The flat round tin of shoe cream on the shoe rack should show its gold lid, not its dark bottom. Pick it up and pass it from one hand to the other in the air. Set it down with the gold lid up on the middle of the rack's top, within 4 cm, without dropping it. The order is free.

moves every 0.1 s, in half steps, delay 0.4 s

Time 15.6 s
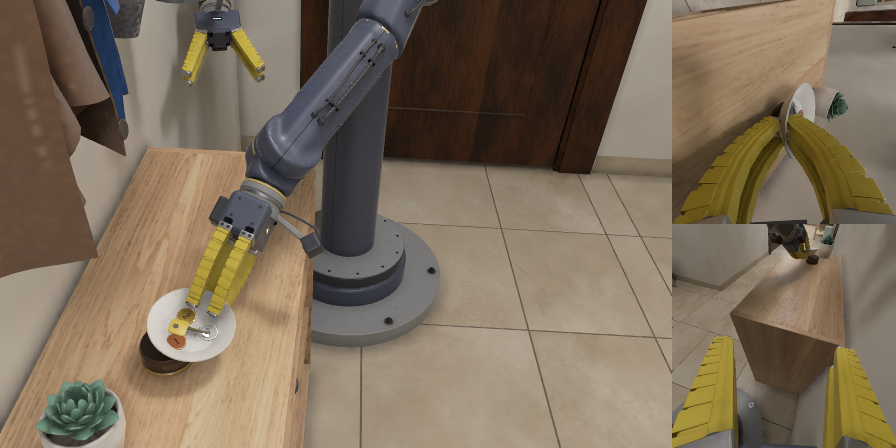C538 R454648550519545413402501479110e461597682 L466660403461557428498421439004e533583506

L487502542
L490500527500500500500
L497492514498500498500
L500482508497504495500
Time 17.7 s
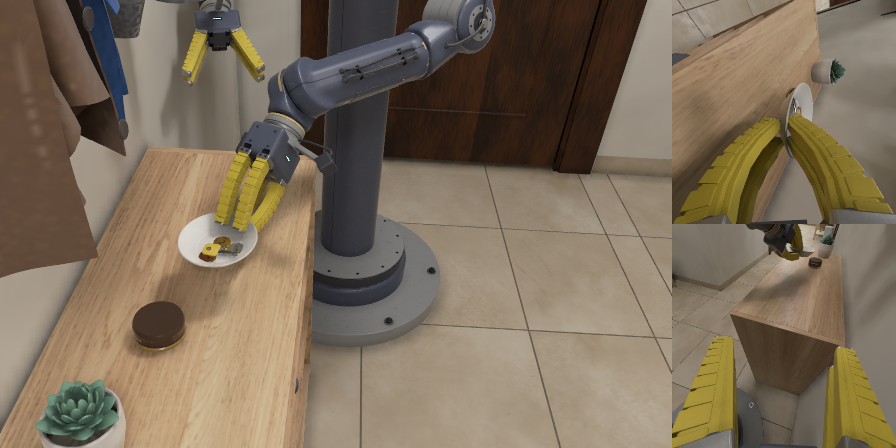C538 R455648550519545413402501479110e461597682 L472652433462555425475416451003e560608531

L460502432504498501500e427440441
L469508444504496501500
L475510456504496501500
L482516470
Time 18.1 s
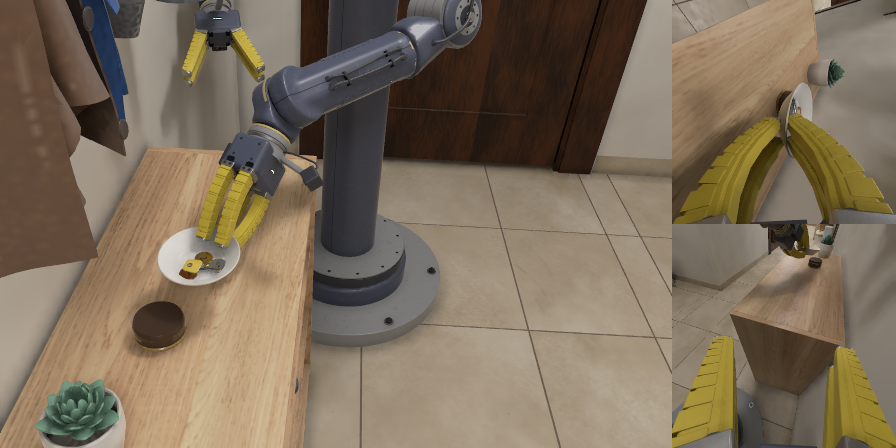C538 R454649550519545413402501479110e461597682 L465651420462556426476417450003e547600520

L486518479504498501500
L494518489504496501500
L495516495504498501500
L498514500502498500500
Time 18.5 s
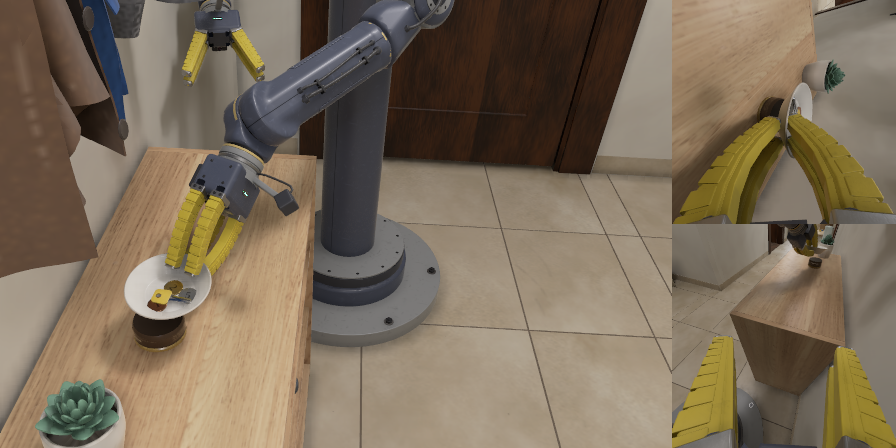C538 R455648550519545413402501479110e461597682 L459653409463557427478418447003e534588511

L498506500502498500500
L502506502509500496500
L502504502514500493500
L499502504
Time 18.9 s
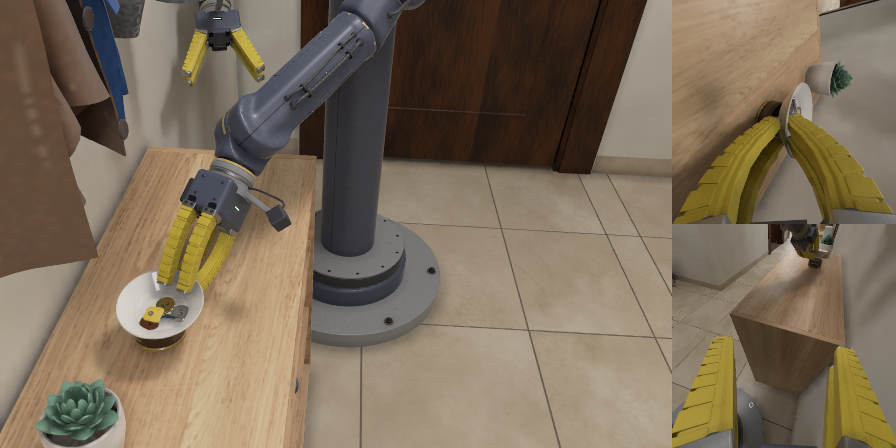C538 R455648550519545413402501479110e461597682 L457657407464559428480419444003e526581508

L502502511
L504502519502500500500
L508502528
L508502541
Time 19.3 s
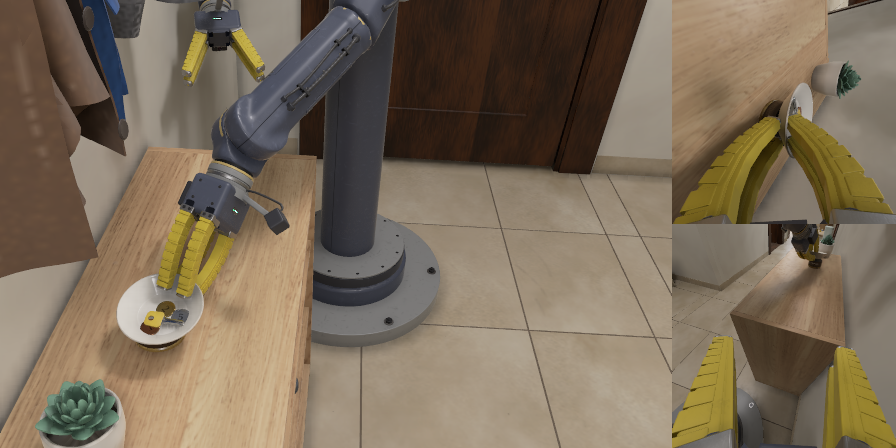C538 R455648550519545413402501479110e461597682 L457658407466564431478424439003e525578506

L509502551e550560544
L510500555e550556544
L512500558e546550545
L512500560e539546547
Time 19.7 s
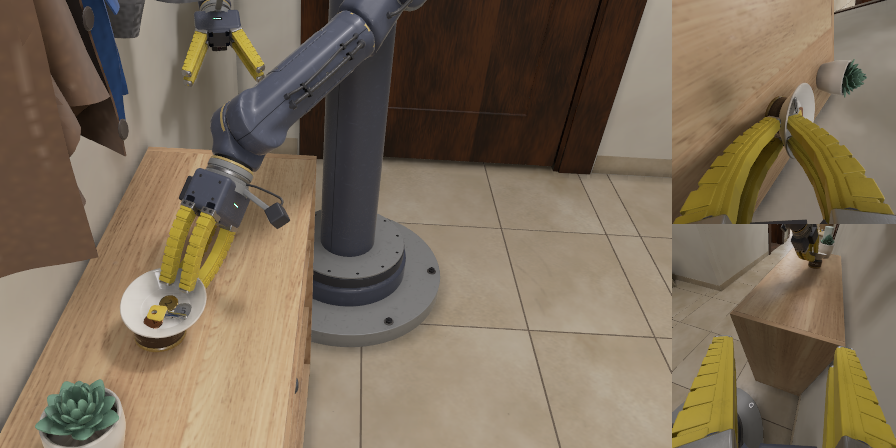C538 R454648550519545413402501479110e461597682 L458658412466565432478424438004e532588512

L512502560e535540546
L510500557e531536544
L510500555
L508498549
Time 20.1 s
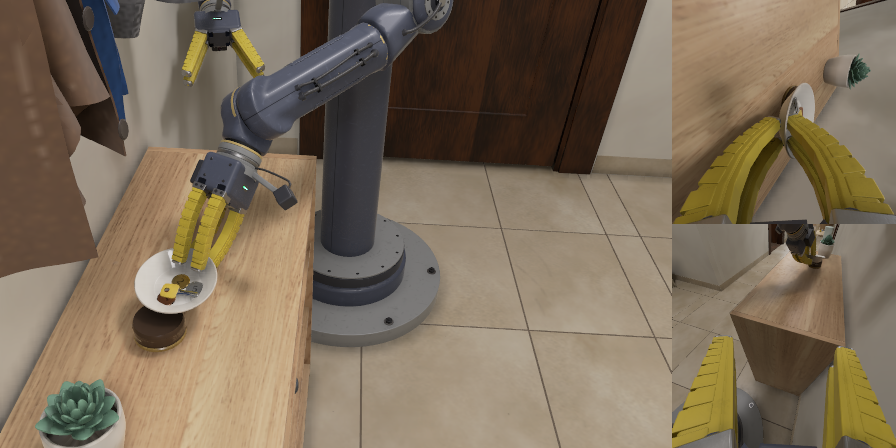C538 R454648550519545413402501479110e461597682 L460658423466565432478424438003e542599522

L507500542
L505500534
L505500526
L502498517
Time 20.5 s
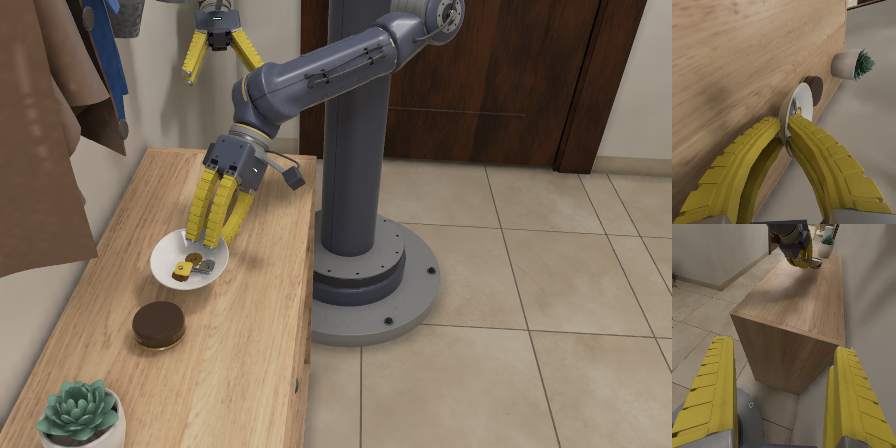C538 R455648550519545413402501479110e461597682 L463658437466565432478424438003e548606531

L502498511498502500500
L501492506492506500500
L501484504487512501500
L505474505483514502500
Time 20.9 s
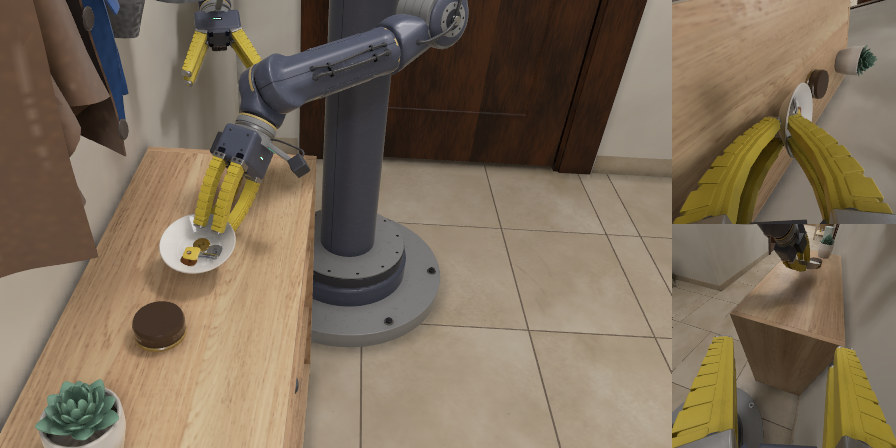C538 R455648550519545413402501479110e461597682 L463658442466565432478424438003e550609536

L510468510481516504500e550512507
L517470526485512503500
L525478534489508502500
L526486538
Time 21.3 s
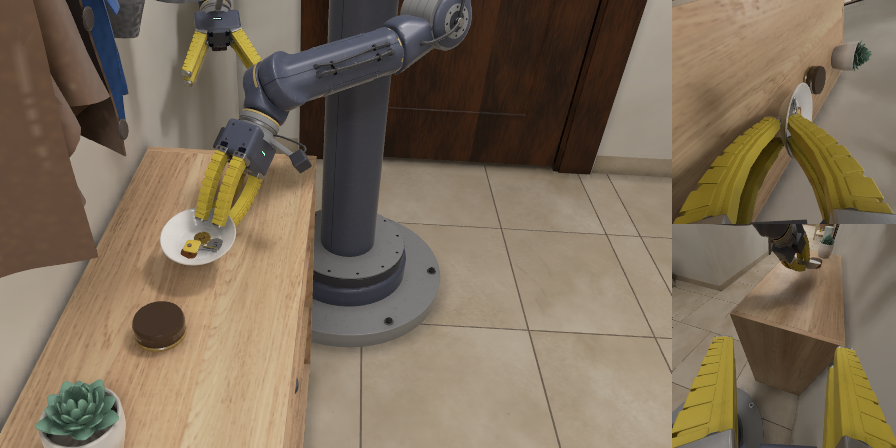C538 R454648550519545413402501479110e461597682 L464656443462561430475421444003e555610538

L525492536498502502500
L521498527
L515500517
hold
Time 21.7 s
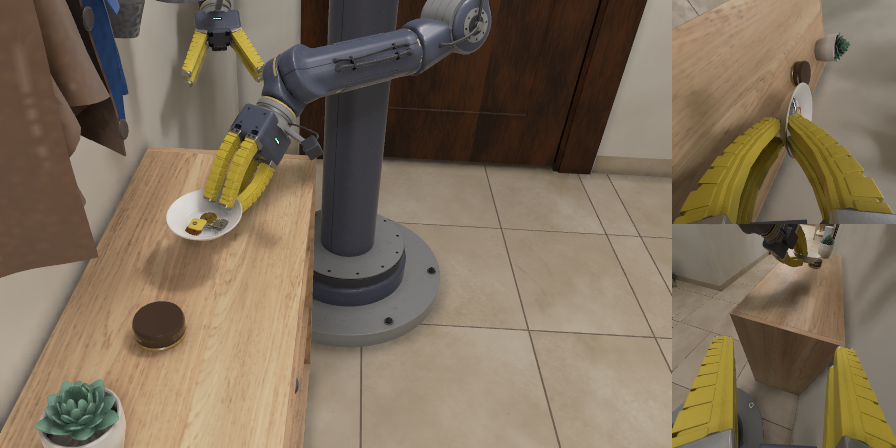C538 R454648550519545413402501479110e461597682 L468651449456554428472416454003e565613542

hold
hold
hold
L498498491
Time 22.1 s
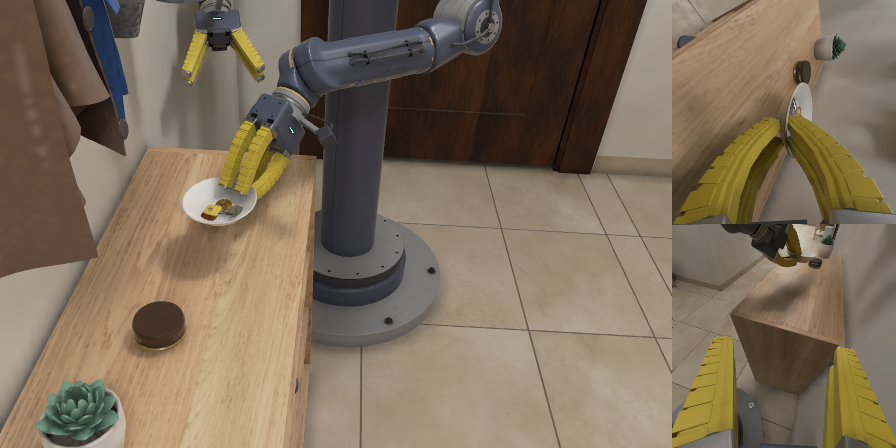C538 R454648550519545413402501479110e461597682 L471650454455553428472415455003e568615546

L495500476
L488500452
L484502433502498500500e473478443
L479500418503496503500
L479500409505494503500
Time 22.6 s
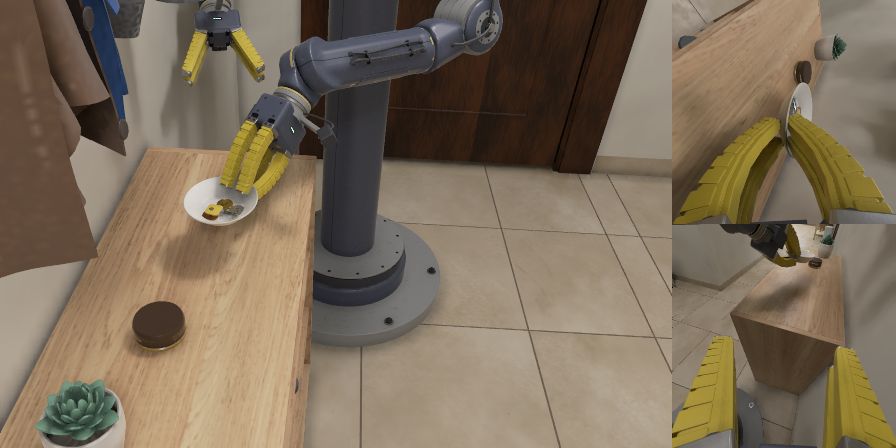C538 R455648550519545413402501479110e461597682 L471650453455553428472415455003e567614544

L479500409507494504500
L479502409507494504500
L481504416507492504500
L482506422507492504500e446450439
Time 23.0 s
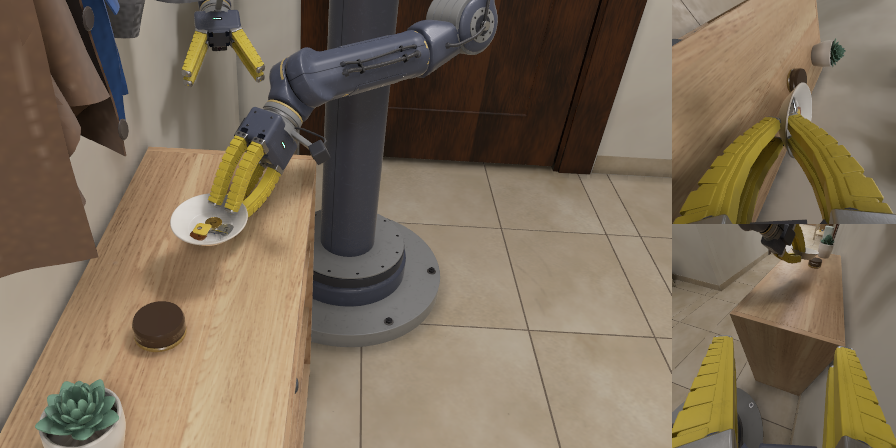C538 R455649550519545413402501479110e461597682 L467651436456554428475416452003e559609532

L484508433507492504500
L487510438507492504500
L488514452507492506500
L492518461507492506500
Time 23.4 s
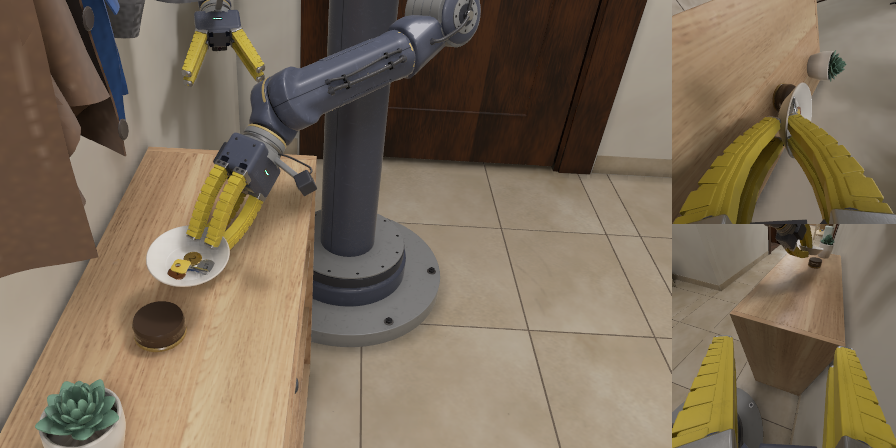C538 R455649550519545413402501479110e461597682 L463652418458557429480418446003e548599519

L495522474507492504500
L497522485507492504500
L499518496
L500512500504496501500
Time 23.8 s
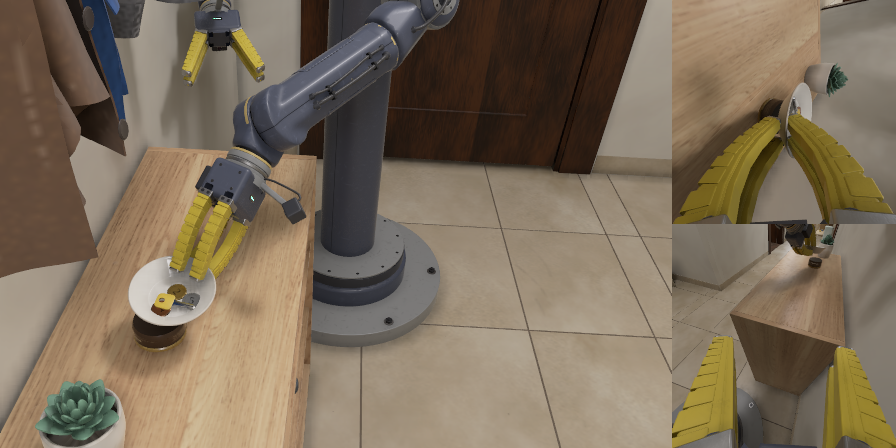C538 R455649550519545413402501479110e461597682 L460654408460559430485420442003e536588510

hold
hold
hold
L500502500503500497500
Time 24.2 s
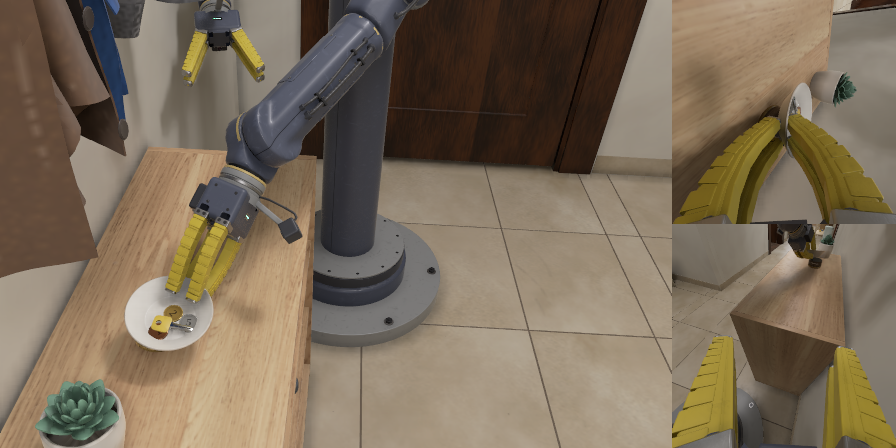C538 R454648550519545413402501479110e461597682 L460658405462561430489422438003e529581506

L500504500507500495500
L500504500510500494500
L499506504510500494500
L496504511507502495500
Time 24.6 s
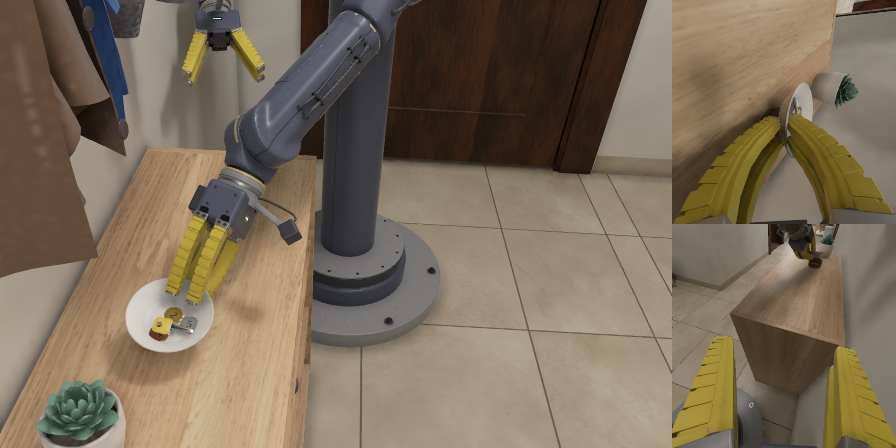C538 R455648550519545413402501479110e461597682 L460659405462561431490423437003e528579505

L498504518e509534526
L501504525502500500500
L502502529
L500502527
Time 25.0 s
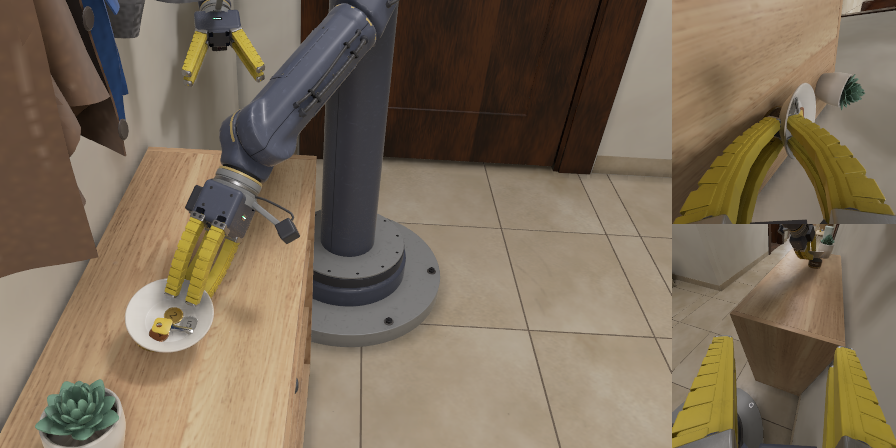C538 R454649550519545413402501479110e461597682 L459659406465567435486427433004e526576504

L498502518
L498502510
hold
hold
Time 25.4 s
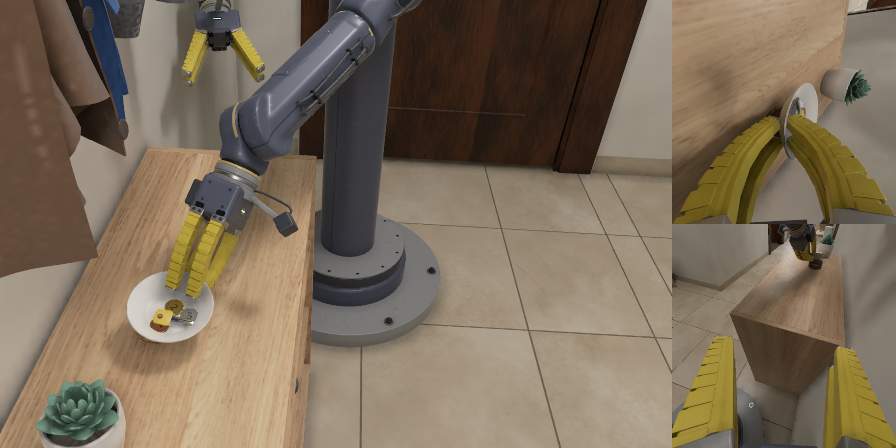C538 R455648550519545413402501479110e461597682 L459659410464567435487427432004e529586512

hold
L501502506
L499502514
L498502526
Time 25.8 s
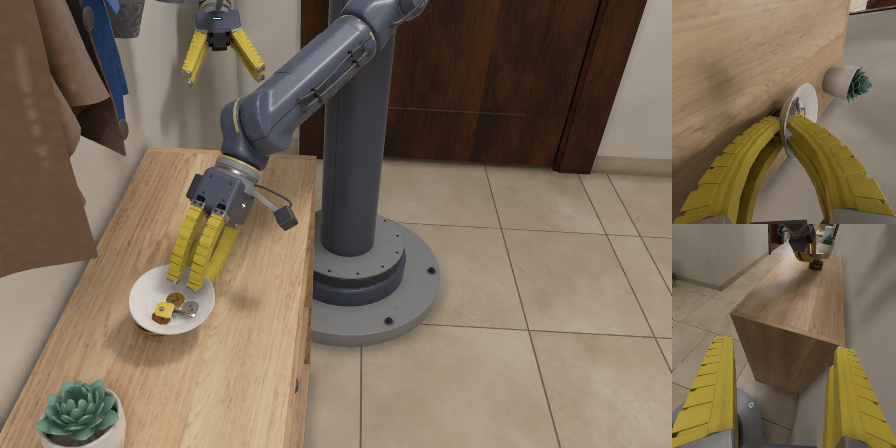C538 R455648550519545413402501479110e461597682 L459659412464567435487427433004e530588514

L498502538
L497502551
L496502556
L497502561502500498500
L497502561e516534550
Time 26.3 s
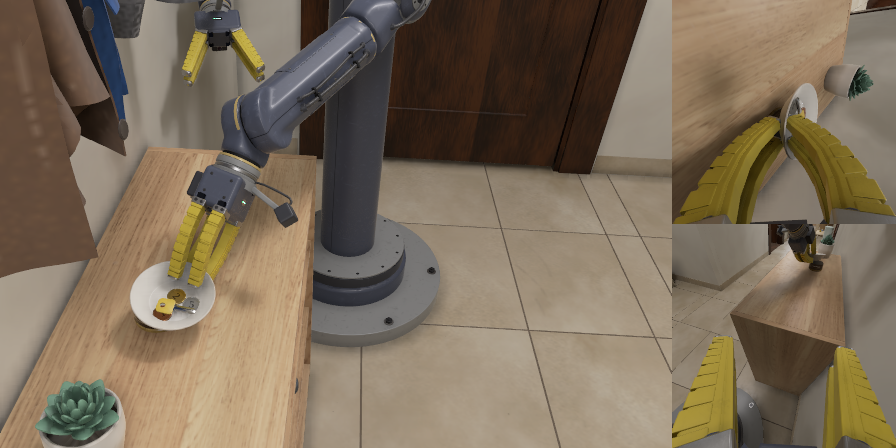C538 R455648550519545413402501479110e461597682 L459659417464567435487427433004e532593519

L496502558e522530540
L496502554e526524530
L496502546e524520524
L498502536e519514514
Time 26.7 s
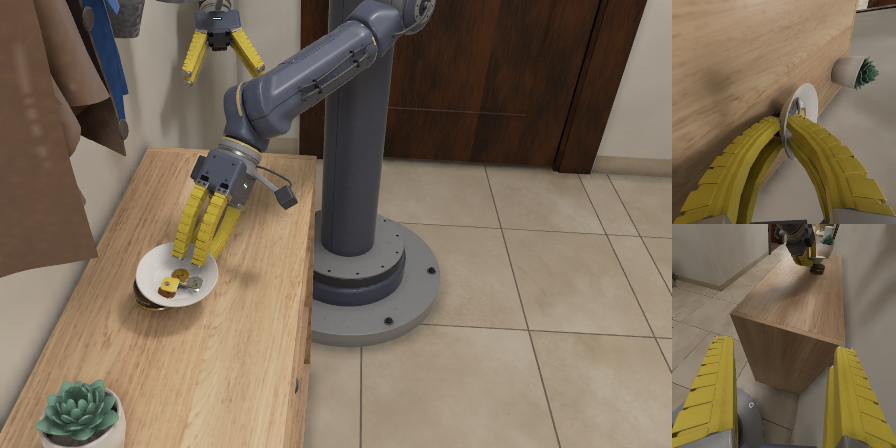C538 R455648550519545413402501479110e461597682 L458659427465567435487428432004e535601530

L499502524e515508507
L499502516500500500500e509506504
L498500508491504502500e516506503
L500496502485508503500e521510507
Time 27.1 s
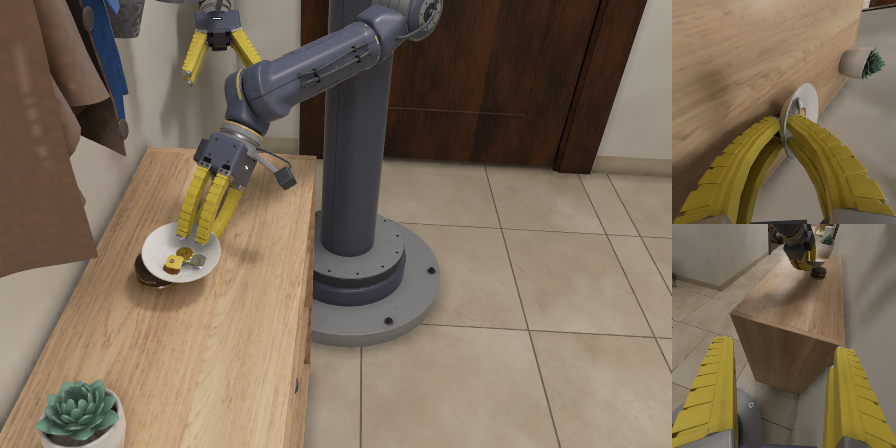C538 R454648550519545413402501479110e461597682 L458659438465567435487428432004e540605536

L502490500484512501500e526510504
L500482500486514499500
L505470503486516497500
L515466507485518495500
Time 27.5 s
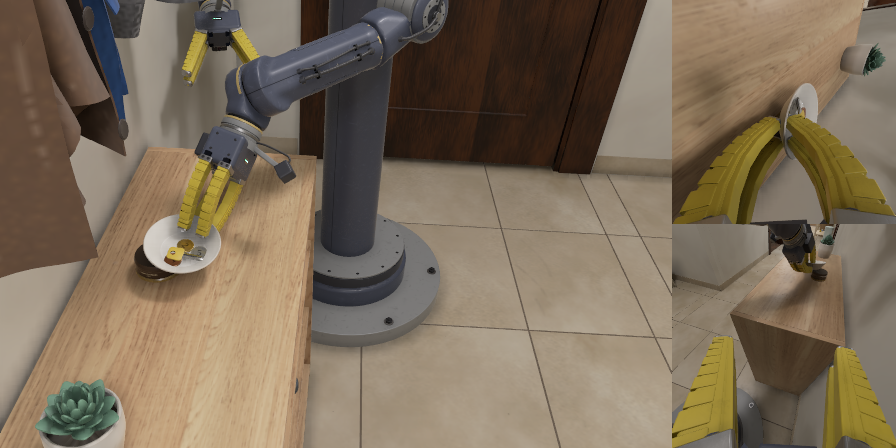C538 R455648550519545413402501479110e461597682 L457659440462563432486424437004e543607537

L525470516483520492500
L534480522485520493500
L536490524488514497500
L534494524494508499500
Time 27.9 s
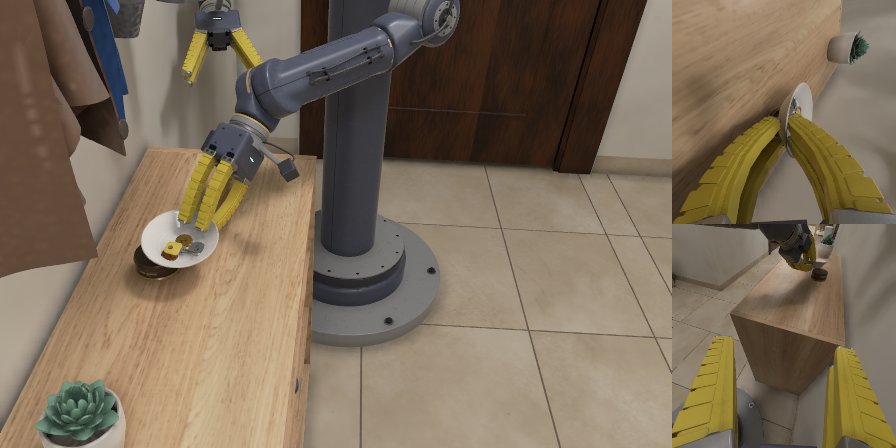C538 R454648550519545413402501479110e461597682 L458655441457558431479419445003e550609537

L524498520
L518498512498502500500
hold
hold
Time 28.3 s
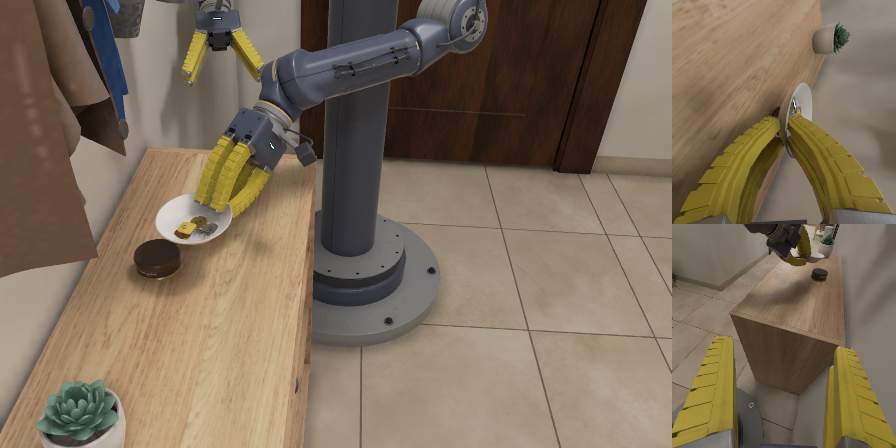C538 R455648550519545413402501479110e461597682 L465652446452554431469416456003e563612539

hold
hold
L505500505
L510500510500504502500
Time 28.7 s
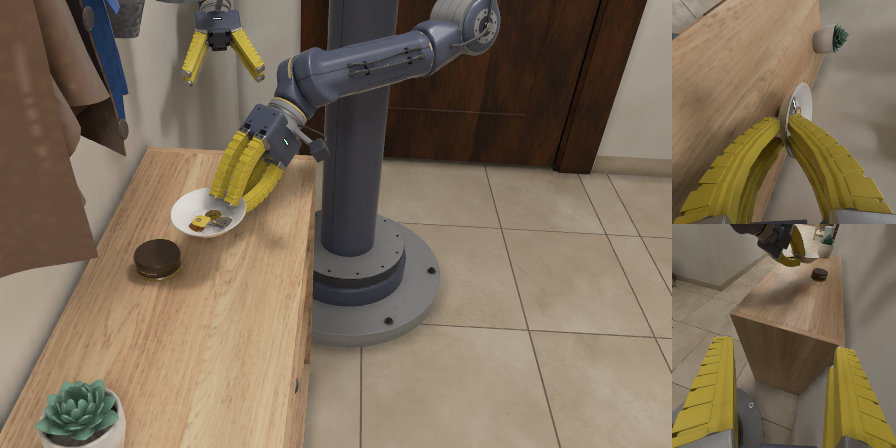C538 R454649550519545413402501479110e461597682 L468651448451554431468416457003e566613540

L519500518500510502500
L527502526500516500500
L537502537500520500500e587492476
L542500544500524500500e616472439
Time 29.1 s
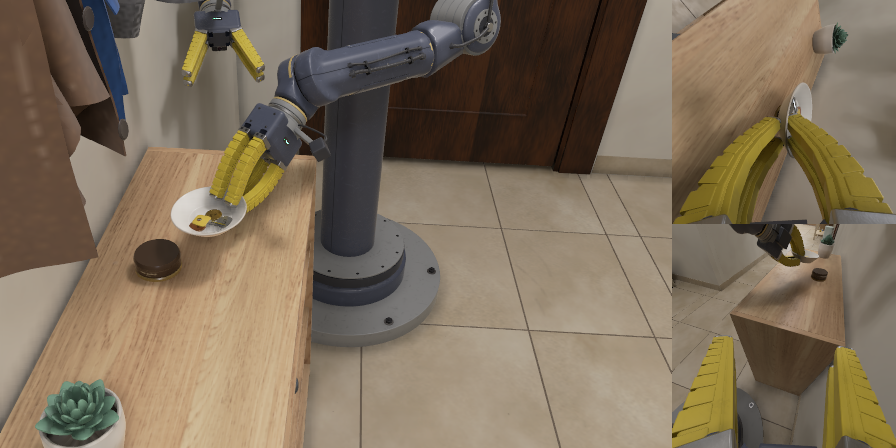C538 R454648550519545413402501479110e461597682 L469651449450553432468415457003e567613541

L545500547500526502500e633444398
L549502549502530500500e628424382
L551506548502532500500e610414389
L549508547502534500500e586416406
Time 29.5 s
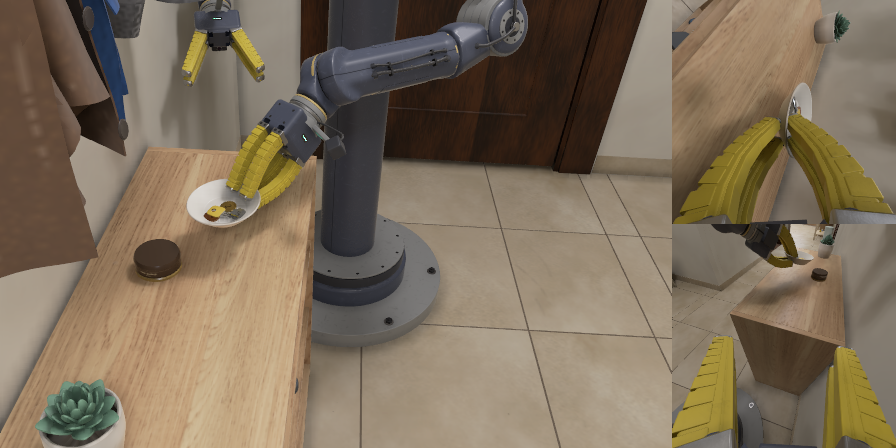C538 R454648550519545413402501479110e461597682 L475651456442553438463415462003e584611536

L548510545502534500500e568420421
L544510542502534500500e555428436
L541512539502536500500e542436446
L537516537502536498500e532446456
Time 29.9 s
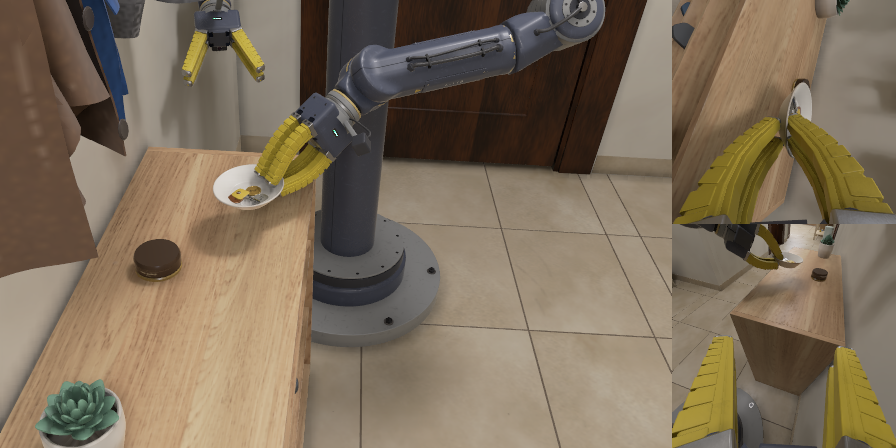C538 R455649550519545413402501479110e461597682 L485652466430553451456415471003e606596515

L534520532500536498500e520456463
L529522529500534500500e511464470
L526524524500534500500
L520528521500532500500
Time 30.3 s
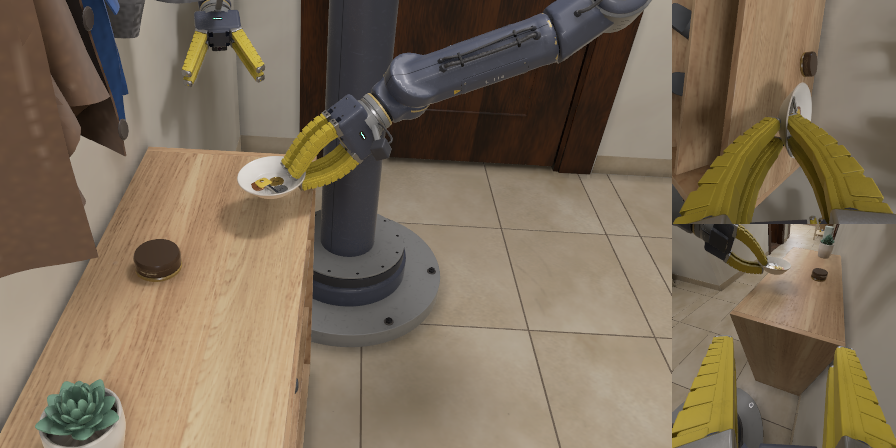C538 R455648550519545413402501479110e461597682 L493655475421553470450415481003e616584505

L515528516502528500500
L510526512502524500500
L507524506500520500500
L505524505500514498500e487508501
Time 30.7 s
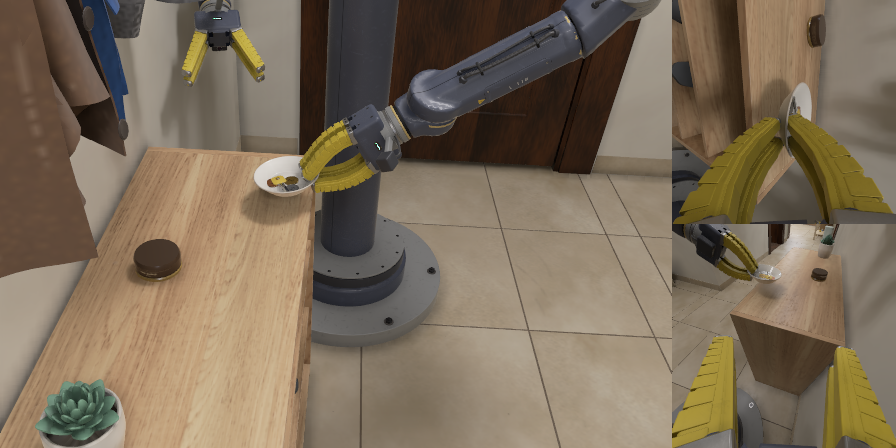C538 R455648550519545413402501479110e461597682 L499660480416553489447415494003e617578500

L503520503
L502516502500502500500
L500510500
L500506500
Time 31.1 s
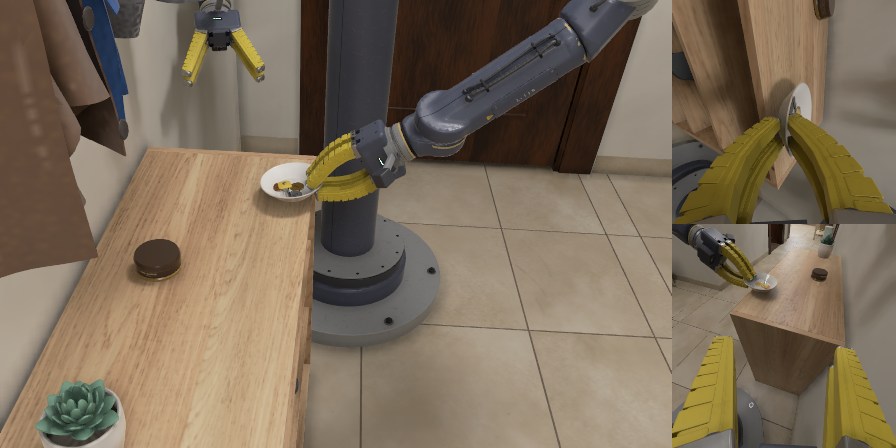C538 R454649550519545413402501479110e461597682 L500665482416554502446416501003e614579499

L500504500
hold
hold
L500502500500500498538
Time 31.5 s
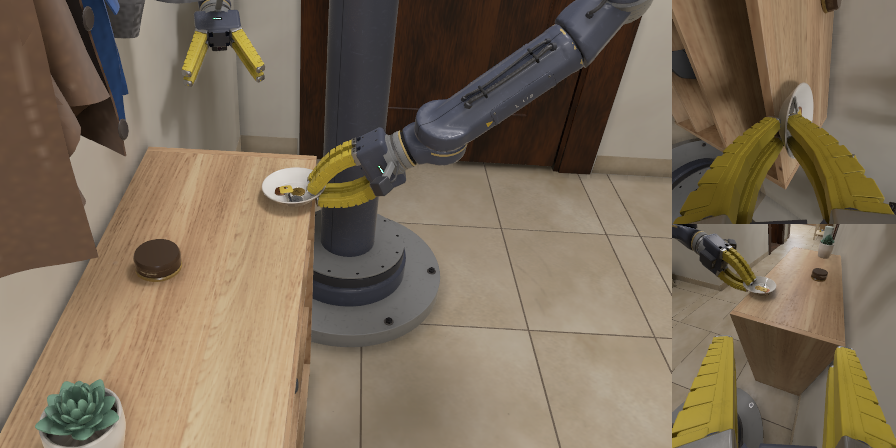C538 R455648550519545413402501479110e461597682 L500668482415553503447415501004e614581500

hold
hold
hold
hold
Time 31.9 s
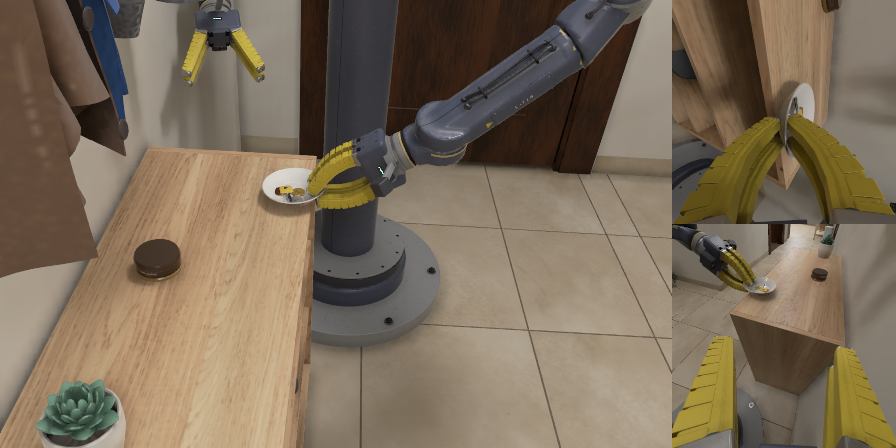C538 R454648550519545413402501479110e461597682 L500668482416554503446416501004e613581500

hold
hold
hold
hold
hold
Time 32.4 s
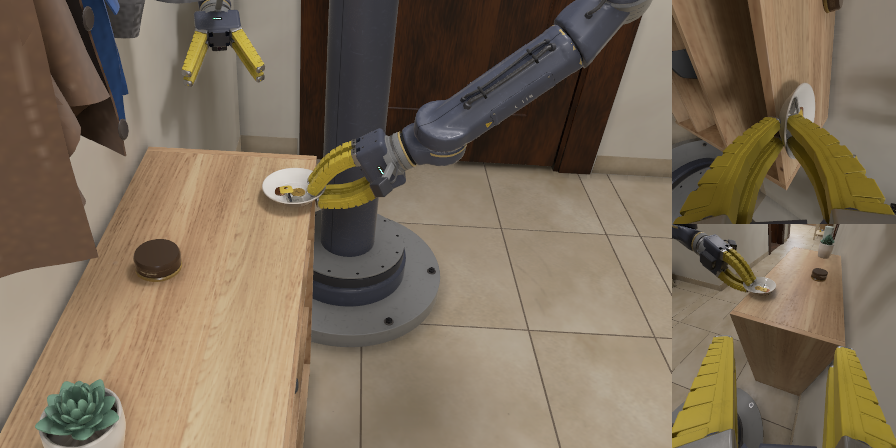C538 R454648550519545413402501479110e461597682 L501668482416554503446416501011e613581500

L500498500
L504492501499500496500
L510484500498500491500
L517474498499502487500
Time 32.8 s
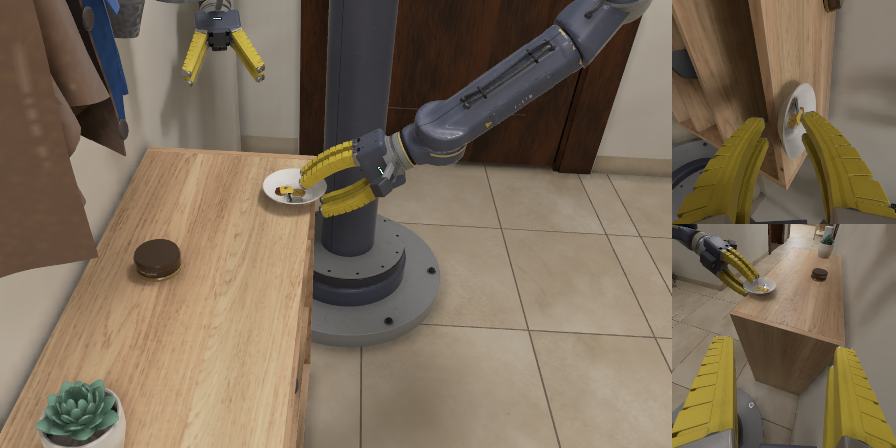C538 R455648550519545413402501479110e461597682 L500668482416554503446416501045e613581500

L521470498501502486500
L517472498501500486500
L512482501501500488500
L502492500
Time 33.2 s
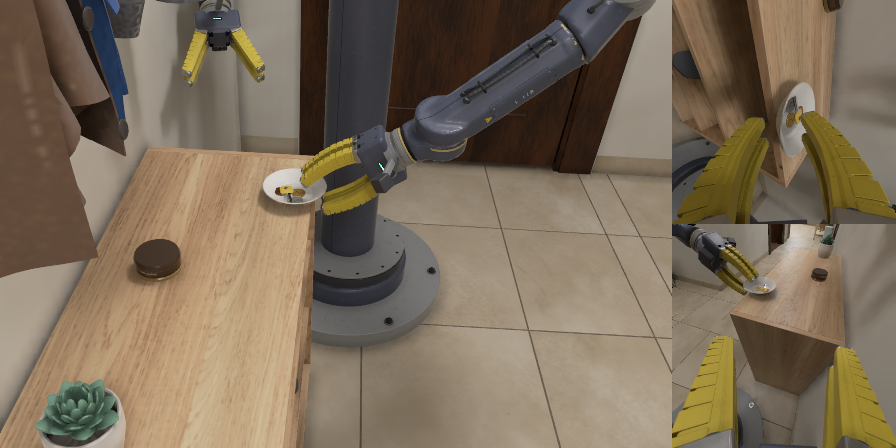C538 R455648550519545413402501479110e461597682 L502665482419558503442419502045e614574495

L490498500
L473500502500502500500
L461498502
L446500503
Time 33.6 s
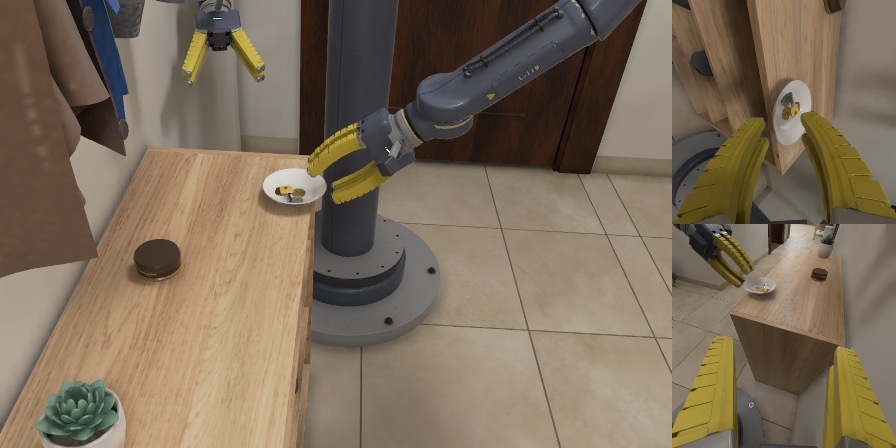C538 R454649550519545413402501479110e461597682 L505661482423564502436423502045e613564486

L434500502
L426500502
L425500504
L423500504
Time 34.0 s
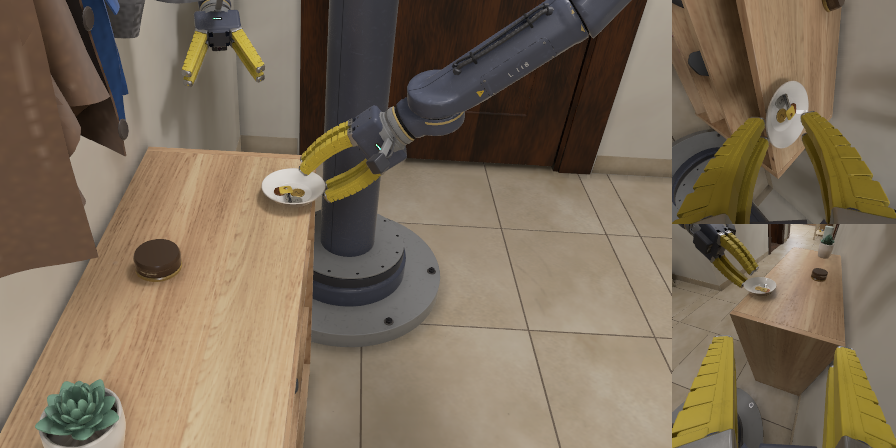C538 R455648550519545413402501479110e461597682 L499661482424564503436423502045e606564484

L423500504
L424500502
L425500504
L434500504
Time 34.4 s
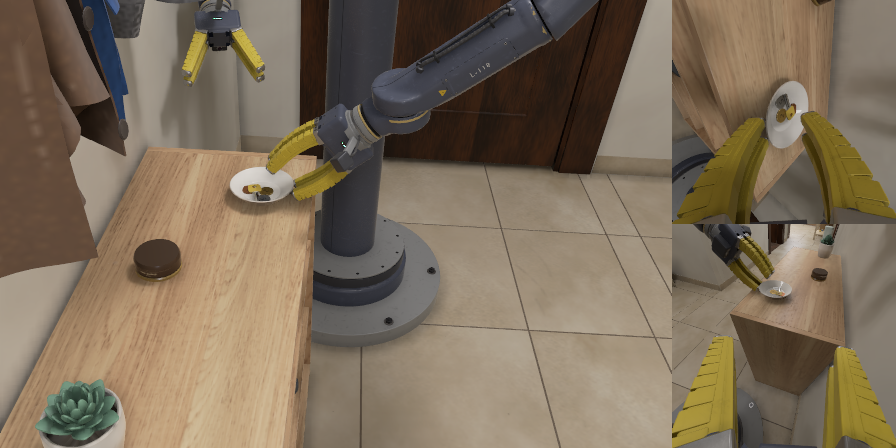C538 R455648550519545413402501479110e461597682 L482661483423564503436423502045e591565481

L444500502
L454500502
L465498503
L477500501
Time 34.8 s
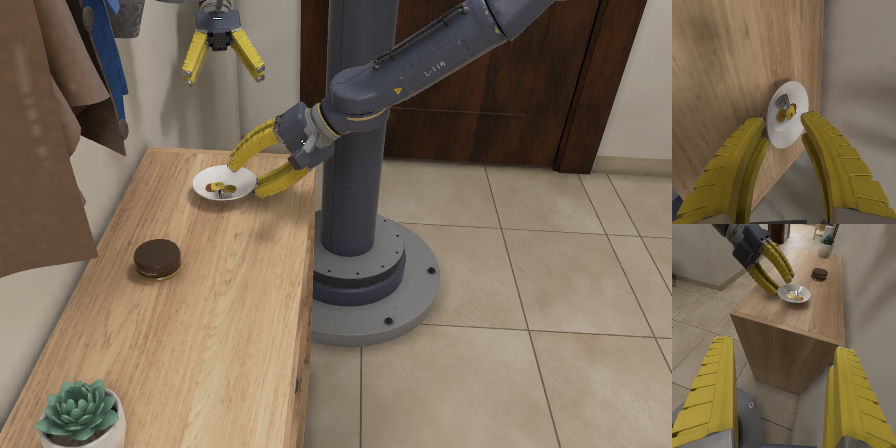C538 R454649550519545413402501479110e461597682 L468661484424564503436423502045e576565480

L485500501500500500540
L500498500500500500540
L513492499500500500540
L533482497498500500540
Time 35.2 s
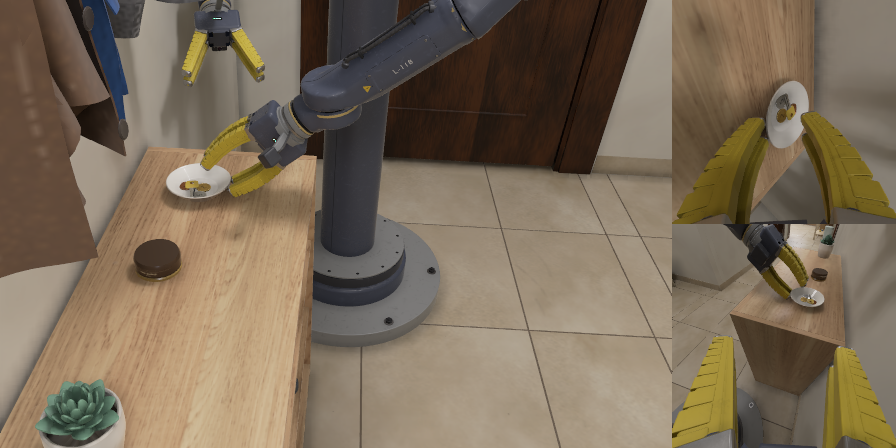C538 R455648550519545413402501479110e461597682 L460661484424564503436424502045e569565481

L549470498500500500540
L566458496500500500540
L577452496500500500539
L585444496
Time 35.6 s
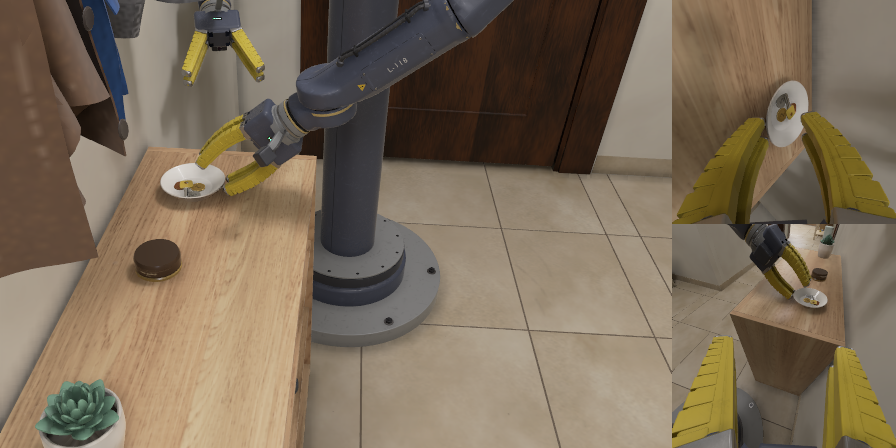C538 R455648550519545413402501479110e461597682 L460660484424564503436424502052e571564479

L589444497
L583444495
L572452497
L551466499
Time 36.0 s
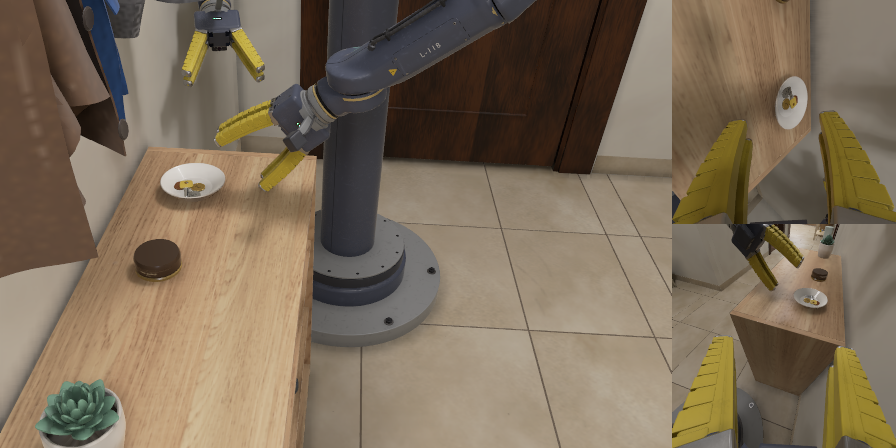C538 R454648550519545413402501479110e461597682 L475651483424565502435424503085e586554475

L531480499
L515490499
hold
hold
